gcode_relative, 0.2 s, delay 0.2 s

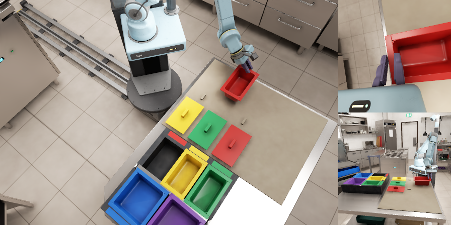R 464 441 89, 50 44 -74, 66 -75 0, 14. Camera 1095 -10 1081, -45 4 -89, 20 98 -6

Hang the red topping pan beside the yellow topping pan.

G91 G1 X21.2 Y-30.9 Z15.4 A0.0 B0.0 C0.0 S0.3
